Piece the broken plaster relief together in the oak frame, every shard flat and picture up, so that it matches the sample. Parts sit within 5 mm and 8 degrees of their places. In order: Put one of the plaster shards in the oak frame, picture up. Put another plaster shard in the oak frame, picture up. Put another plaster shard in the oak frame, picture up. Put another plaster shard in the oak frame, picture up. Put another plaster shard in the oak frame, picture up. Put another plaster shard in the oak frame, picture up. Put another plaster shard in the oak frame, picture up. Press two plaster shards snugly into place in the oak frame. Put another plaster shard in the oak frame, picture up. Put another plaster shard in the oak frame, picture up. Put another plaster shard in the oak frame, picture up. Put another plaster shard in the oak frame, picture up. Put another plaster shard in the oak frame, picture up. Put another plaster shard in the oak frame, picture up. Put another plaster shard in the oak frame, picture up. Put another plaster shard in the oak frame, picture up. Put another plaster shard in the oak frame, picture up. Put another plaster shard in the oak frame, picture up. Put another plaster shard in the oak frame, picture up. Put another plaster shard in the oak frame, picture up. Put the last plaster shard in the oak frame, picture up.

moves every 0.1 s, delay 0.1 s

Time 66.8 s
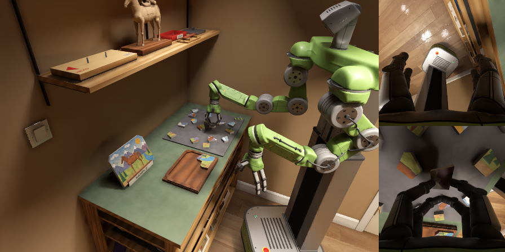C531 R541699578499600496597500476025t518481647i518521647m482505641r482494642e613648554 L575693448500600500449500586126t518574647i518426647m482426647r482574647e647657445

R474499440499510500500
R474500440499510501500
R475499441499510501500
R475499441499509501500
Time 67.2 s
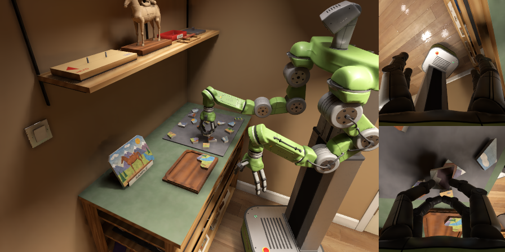C531 R530699553498600496592500462025t518481647i518521647m482505641r482494642e605650547 L575693448500600500449500586126t518574647i518426647m482426647r482574647e647657445

R474499441500509501500
R474499442500510500500
R477499448499509501500
R481499456499507501500
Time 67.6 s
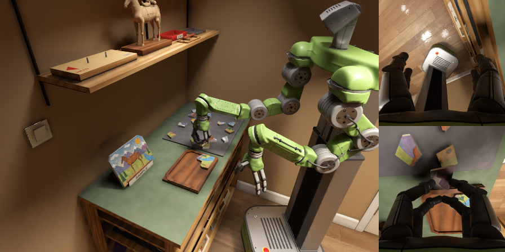C531 R519699528498600497586500449025t518481647i518521647m482505641r482494642e595648538 L575693448500600500449500586126t518574647i518426647m482426647r482574647e647657445

R486500466499505501500
R490500475499504501500
R494502486499503501500
R497502494
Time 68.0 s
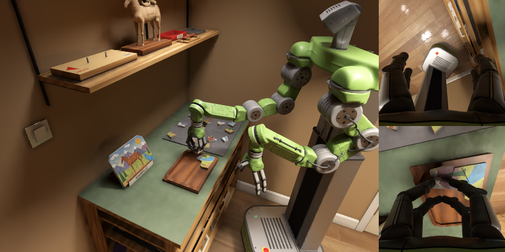C531 R513700514498600496582500443024t518481647i518521647m482505641r482494642e589647533 L575693448500600500449500586126t518574647i518426647m482426647r482574647e647657445

R499503498
R501503500
R501502501
R501502501
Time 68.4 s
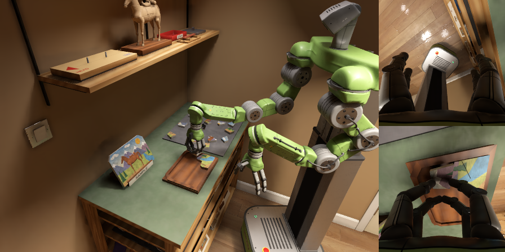C531 R513701513497600496582500443024t518481647i518521647m482505641r482494642e589648532 L575693448500600500449500586126t518574647i518426647m482426647r482574647e647657445

hold
R501500500
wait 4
R501500501
R501500502
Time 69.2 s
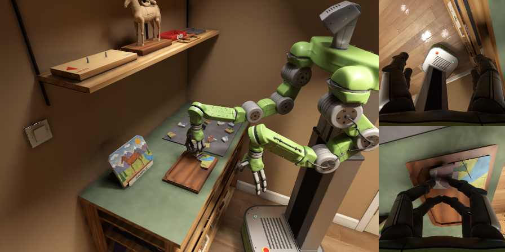C531 R512702513497600496582500443024t518481647i518521647m482505641r482494642e589648532 L575693448500600500449500586126t518574647i518426647m482426647r482574647e647657445

hold
hold
hold
R500500500500503500500
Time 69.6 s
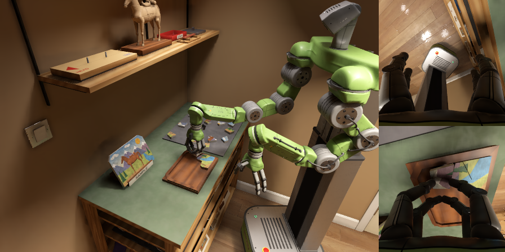C531 R512702514497600496582500443024t518481647i518521647m482505641r482494642e589648533 L575693448500600500449500586126t518574647i518426647m482426647r482574647e647657445

R499501500500506500500
R499502500
R500502500
R500503500
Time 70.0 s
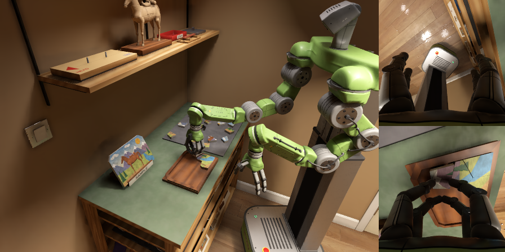C531 R512703514497600496579500438024t518481647i518521647m482505641r482494642e589648532 L575693448500600500449500586126t518574647i518426647m482426647r482574647e647657445

R501504501
R501505501
R502506500
R504505500
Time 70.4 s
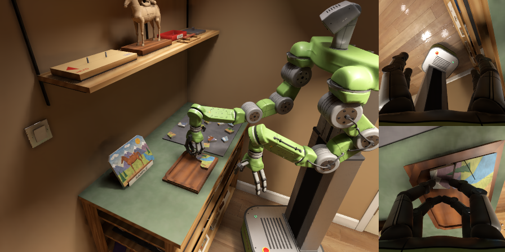C531 R512706514497600496579500438024t518481647i518521647m482505641r482494642e589649533 L575693448500600500449500586126t518574647i518426647m482426647r482574647e647657445

R506503500
R506501500
R505501501
hold
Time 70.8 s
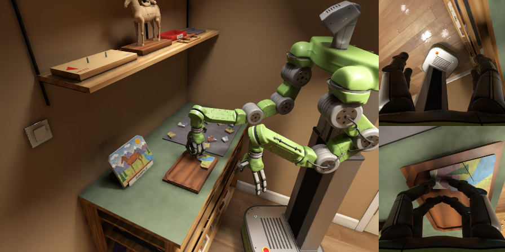C531 R513707513496600496579500438024t518481647i518521647m482505641r482494642e591651533 L575693448500600500449500586126t518574647i518426647m482426647r482574647e647657445

hold
Rt500516493i500476489m500493496r500508496
Rt500502498i500492496m500509502r500492502
R502499502t500485500i500512499m500528505r500473505
R502498502t500480500i500519500m500533505r500467505
R501496501t500480500i500522501
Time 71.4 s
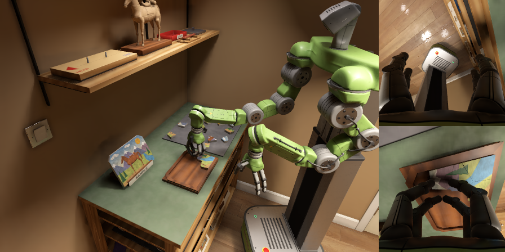C531 R514707514497600496579500438033t518474646i518523646m482519645r482481645e591651533 L575693448500600500449500586126t518574647i518426647m482426647r482574647e647657445

R501494500t500490500i500513500r500485500
R501489502500502500500t500497500i500505500
R503485508500505500500
R507484525500516500500m500501500e507497510
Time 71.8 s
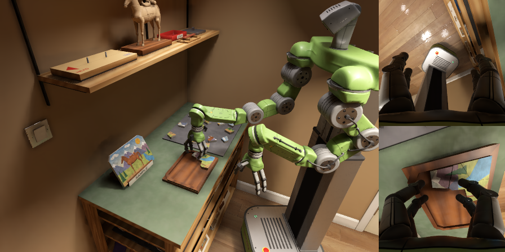C531 R514703515497600496577500437065t518460647i518540646m482539647r482460647e591650533 L575693448500600500449500586126t518574647i518426647m482426647r482574647e647657445

R511488544500527500500e512501517
R514493557500534500500e514506521
R515498563500538500500e514509523
R515500565500540499500e512509522
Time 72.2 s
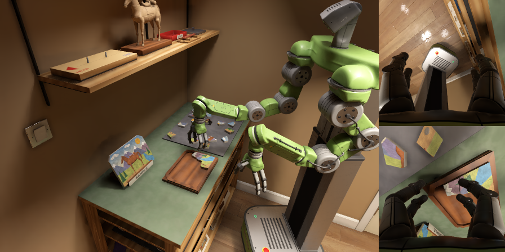C531 R518699534495600497546500411065t518460647i518540647m482539647r482460646e598652542 L575693448500600500449500586126t518574647i518426647m482426647r482574647e647657445

R515500566501540499500e509507521
R515500566501540499500e508505521
R516499565501541500500e507503521
R516499565501541500500
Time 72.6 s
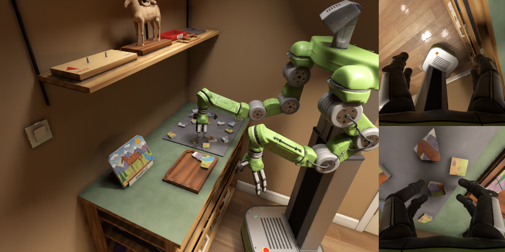C531 R524699562495600500489500401065t518460647i518540647m482539647r482460646e602655551 L575693448500600500449500586126t518574647i518426647m482426647r482574647e647657445

R516500566501540500500
R515500565500540500500
R515499565500540500500
R515499565501540499500
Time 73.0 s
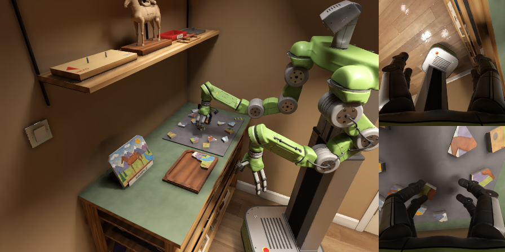C531 R530699590495600503435499424065t518460647i518540647m482539647r482460646e602655561 L575693448500600500449500586126t518574647i518426647m482426647r482574647e647657445

R515499563501538499500
R513501555501534500500
R511504546501529500500
R508509531501520500500
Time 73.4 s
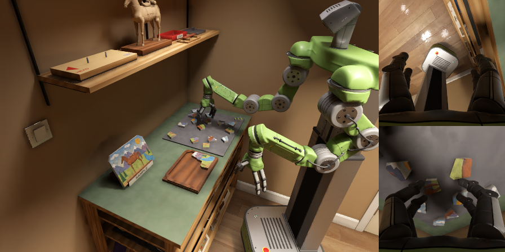C531 R535700615499600504405500469065t518460647i518540647m482539647r482460646e599653573 L575693448500600500449500586126t518574647i518426647m482426647r482574647e647657445

R505513518501512501500
R503512507501505501500
R502508502
R501504499
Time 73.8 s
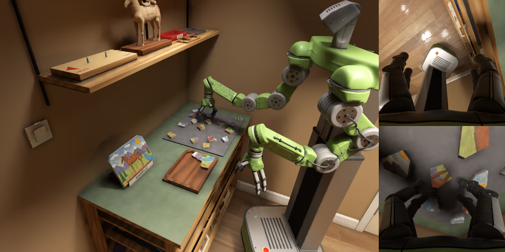C531 R537705623499600505401500484065t518460647i518540647m482539647r482460646e599655575 L575693448500600500449500586126t518574647i518426647m482426647r482574647e647657445

R501503499
hold
R500500499
hold
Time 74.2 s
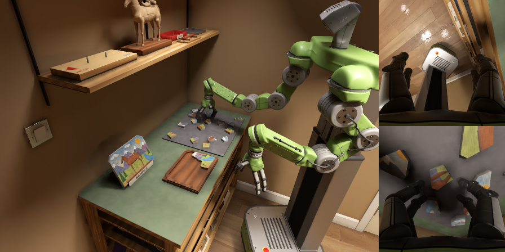C531 R537707623499600505401500484065t518460647i518540647m482539647r482460646e599655575 L575693448500600500449500586126t518574647i518426647m482426647r482574647e647657445

R501499499
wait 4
R501499498
hold
hold
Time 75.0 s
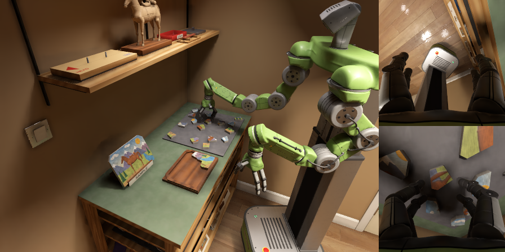C531 R537707622499600505401500484065t518460647i518540647m482539647r482460646e600655574 L575693448500600500449500586126t518574647i518426647m482426647r482574647e647657445

hold
R501503499500501500500t500506500i500494500m500494500r500506500
R501507498t500511500i500489500m500489500r500511500
R501508498t500512500i500488500m500488500r500512500
R501506499t500512500i500488500m500488500r500512500
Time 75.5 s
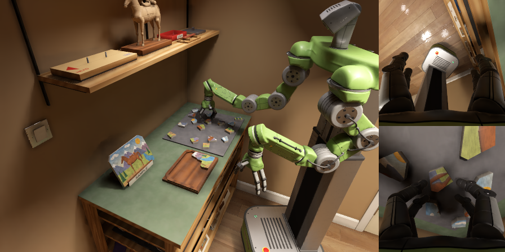C531 R537709622499600505401500485047t518469647i518532647m482531647r482468647e600656574 L575693448500600500449500586126t518574647i518426647m482426647r482574647e647657445

R501503500t500512500i500488500m500488500r500512500
Rt500501500i500498500m500499500r500502500
Rt500509498i500488497m500491497r500509498
Rt500510497i500486496m500489496r500510497
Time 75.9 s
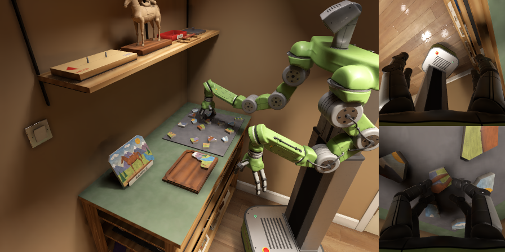C531 R537710622499600505401500485036t518474647i518527647m482523646r482477646e600656574 L575693448500600500449500586126t518574647i518426647m482426647r482574647e647657445

Rt500511497i500485496m500488496r500511497
R501501499t500509498i500484496m500491498r500508498
Rt500510497i500483495m500494498r500506498
Rt500511497i500482495m500495499r500505498
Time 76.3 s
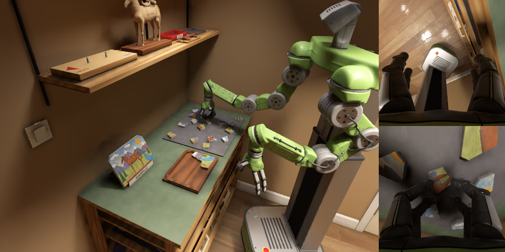C531 R537710622499600505401500485033t518477646i518525647m482510643r482488643e599656574 L575693448500600500449500586126t518574647i518426647m482426647r482574647e647657445

R501500499t500512496i500481494m500496499r500505498
R501494499t500513495i500479493m500496498r500504498
R501486497500499500500t500514495i500478492m500496498r500504498
R498474486501494500500t500515495i500477492m500496498r500504498
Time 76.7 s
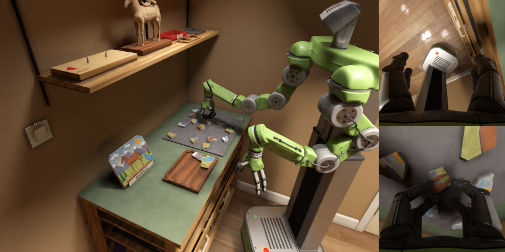C531 R537707622499600505401500484032t518477646i518525647m482506641r482492641e600656574 L575693448500600500449500586126t518574647i518426647m482426647r482574647e647657445

R496470472500487500500t500516494i500475491m500495498r500505498
R493479456500479500500
R490491444500473500500t500518493i500473489m500493497r500507497
R489499438500471499500t500519493i500472489
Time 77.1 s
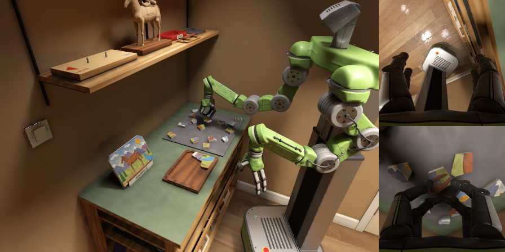C531 R534699605497600505409500458032t518477646i518525647m482506641r482493641e601656566 L575693448500600500449500586126t518574647i518426647m482426647r482574647e647657445

R488500438500470499500i500471489m500492497r500508497
R489500438499470499500
R489499438499470500500
R489499439499470500500
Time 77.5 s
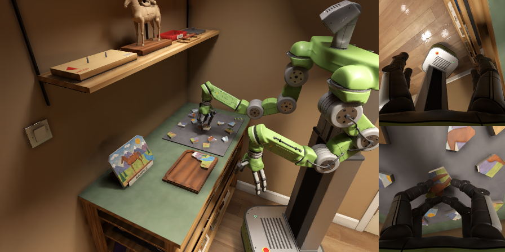C531 R529699579496600504436501423032t518477646i518525647m482505641r482493641e603657555 L575693448500600500449500586126t518574647i518426647m482426647r482574647e647657445

R489499439499471500500
R489500439499471500500
R489500440499470500500
R489499440500470500500
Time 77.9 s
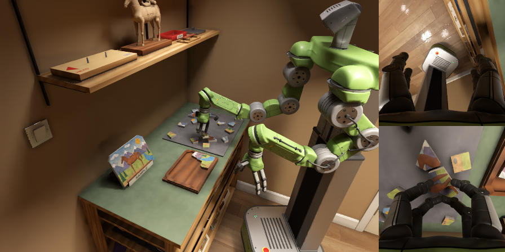C531 R524699553495600502476501403032t518477646i518525647m482505641r482493641e601657547 L575693448500600500449500586126t518574647i518426647m482426647r482574647e647657445

R489499440500471500500
R489499440499471500500
R489499440499471500500
R489499440499471500500
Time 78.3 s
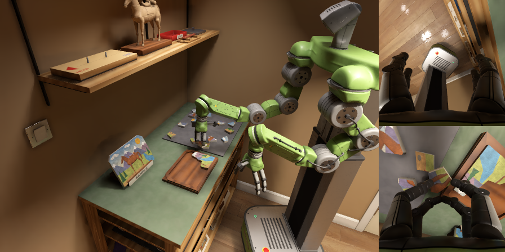C531 R519699527495600500519501402032t518477646i518525647m482505641r482493641e596654537 L575693448500600500449500586126t518574647i518426647m482426647r482574647e647657445

R489499442499471500500
R490499448499474501500
R492499455499478501500
R494500466499484501500
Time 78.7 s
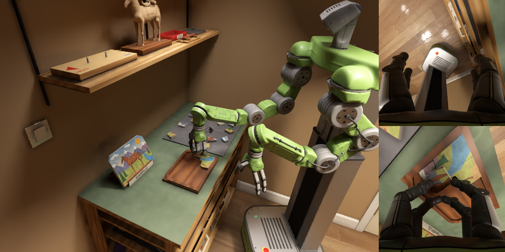C531 R515699504496600498555501416032t518477646i518525647m482505641r482493641e590650528 L575693448500600500449500586126t518574647i518426647m482426647r482574647e647657445

R496500476499488501500
R498502487499493500500
R499502494499497500500
R500503498
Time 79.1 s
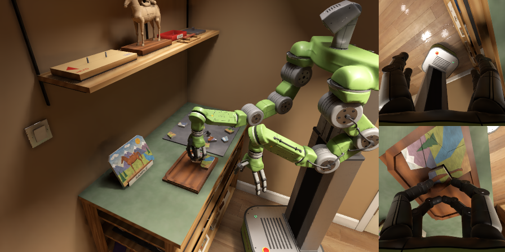C531 R513700497497600497564500423032t518477646i518525647m482505641r482493641e588648524 L575693448500600500449500586126t518574647i518426647m482426647r482574647e647657445

R501503500
R501502501500500501500
R501501501
hold
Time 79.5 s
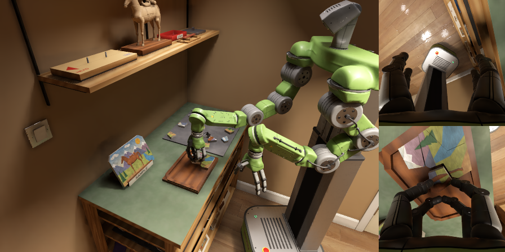C531 R513702496496600497565500424032t518477646i518525647m482505641r482493641e588649524 L575693448500600500449500586126t518574647i518426647m482426647r482574647e647657445

R501500501
hold
hold
hold
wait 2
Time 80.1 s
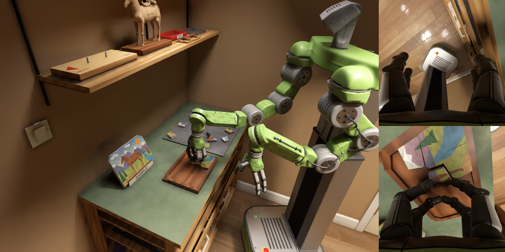C531 R513702496496600497564500424032t518477646i518525647m482505641r482493641e588649524 L575693448500600500449500586126t518574647i518426647m482426647r482574647e647657445

R501499501
R501499502
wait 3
R500500500500501500500
R500502501500502500500
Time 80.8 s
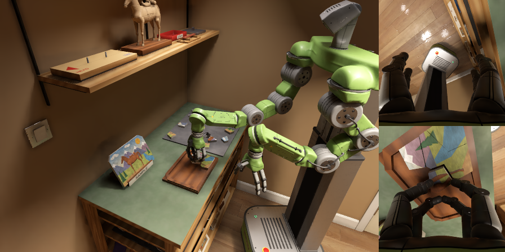C531 R513702497496600497564500423032t518477646i518525647m482505641r482493641e588649525 L575693448500600500449500586126t518574647i518426647m482426647r482574647e647657445

R500504501
R501506501
R501508500
R502508500
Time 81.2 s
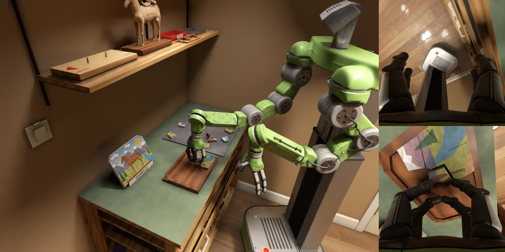C531 R513704497496600497563500422032t518477646i518525647m482505641r482493641e588650525 L575693448500600500449500586126t518574647i518426647m482426647r482574647e647657445

R503505501
R504503502
R504501502
R503500501
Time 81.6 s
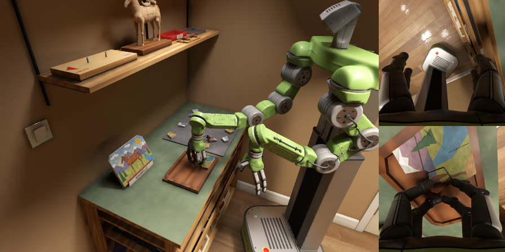C531 R514707497496600497563500422032t518477646i518525647m482505641r482493641e589651525 L575693448500600500449500586126t518574647i518426647m482426647r482574647e647657445

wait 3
Rm500493496r500507496
R502499501t500511496i500481493m500502500r500498500
R502498501t500495499i500500498m500520504r500481504
R501497501t500485500i500513499m500533505r500469505
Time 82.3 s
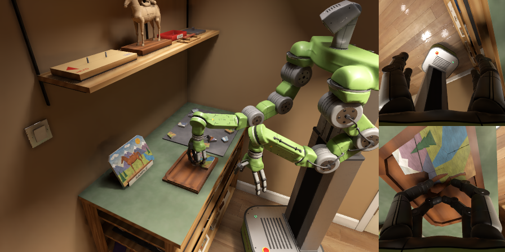C531 R514707497496600497563500423032t518477646i518525647m482506641r482492641e589651525 L575693448500600500449500586126t518574647i518426647m482426647r482574647e647657445

R501496501t501483501i500516500m500531505r500470505
R501493501t500486501i500516501m500520502
R502489503t500495500i500507500
R504485508i500502500
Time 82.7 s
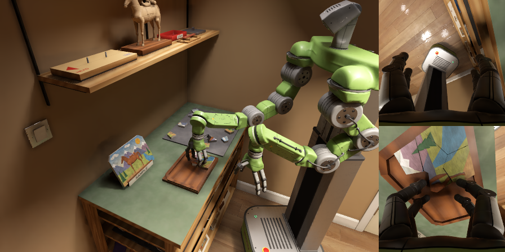C531 R514705498496600497563500422064t518460647i518539647m482538647r482462647e589651525 L575693448500600500449500586126t518574647i518426647m482426647r482574647e647657445

R510485524500502500500
R517488541500503500500
R521494554500503499500
R523498560500503499500
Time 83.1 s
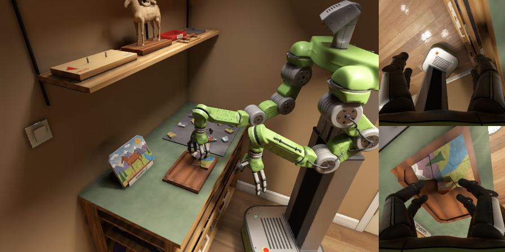C531 R519699510495600497561500421064t518460646i518540647m482540647r482460647e596653533 L575693448500600500449500586126t518574647i518426647m482426647r482574647e647657445

R524500562500504499500
R525500562501504499500
R525500562501504499500
R524500562501503499500
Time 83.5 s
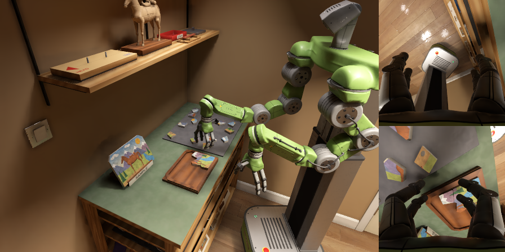C531 R529699536495600497557500418064t518460646i518540647m482540647r482460647e607657543 L575693448500600500449500586126t518574647i518426647m482426647r482574647e647657445

R524500562501503499500
R524500563501504499500
R525500562501504499500
R525500562501504499500
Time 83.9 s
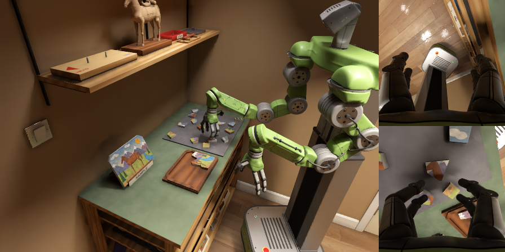C531 R538699562495600497552500415064t518460646i518540647m482540647r482460647e615657550 L575693448500600500449500586126t518574647i518426647m482426647r482574647e647657445

R525500562501504500500
R524500562501503500500
R524500562501503499500
R524500560501504499500
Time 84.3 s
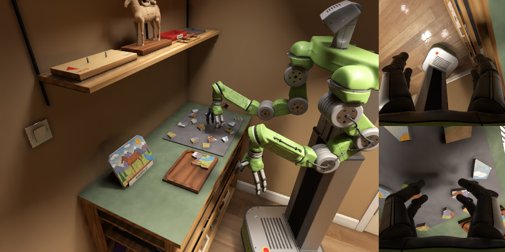C531 R548699589495600497548500412064t518460646i518540647m482540647r482460647e617656558 L575693448500600500449500586126t518574647i518426647m482426647r482574647e647657445

R522502554501504500500
R519505545
R513510531501501500500
R507514518501501500500
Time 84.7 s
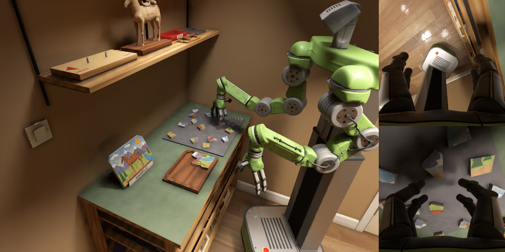C531 R556701610495600497544500410064t518460646i518540647m482540647r482460647e617656565 L575693448500600500449500586126t518574647i518426647m482426647r482574647e647657445

R504513508501501500500
R502507502
R501504500
R501503499
